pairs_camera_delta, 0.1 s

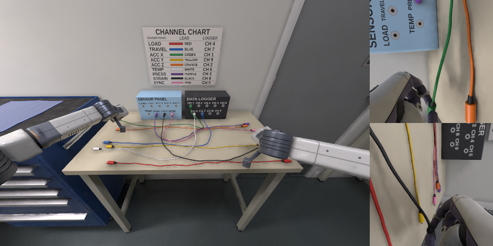R 359 102 537, 72 46 52, -24 -54 81, 3, tips 18 33 106, 19 58 108, 6 44 66, -9 40 59, -21 41 53. L -398 -23 729, -64 34 68, -51 48 -72, 2, tips 18 -34 106, 19 -58 108, 6 -44 66, -10 -40 59, -22 -40 53. Base. Head 0 34. Camera 432, 0 -83 -55

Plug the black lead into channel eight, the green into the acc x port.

R: position x=-22 y=-35 z=+11 rotation rx=+0.0 ry=-8.3 rz=-5.5 grip=-3 thumb thumb_x=+0 thumb_y=+6 thumb_z=-3 index index_x=+1 index_y=-7 index_z=-4 middle middle_x=+0 middle_y=+0 middle_z=-2 ring ring_x=-1 ring_y=+1 ring_z=-2 little little_x=+0 little_y=+0 little_z=-1 | L: position x=+15 y=-25 z=-26 rotation rx=+0.0 ry=+6.7 rz=+4.4 grip=-2 thumb thumb_x=+0 thumb_y=-4 thumb_z=-2 index index_x=+0 index_y=+4 index_z=-2 middle middle_x=+0 middle_y=-1 middle_z=-2 ring ring_x=+0 ring_y=-1 ring_z=-1 little little_x=+0 little_y=-1 little_z=-1 | base forward=+0 left=+0 turn_left=+0.0 | head pan=+0.2 tilt=+0.1
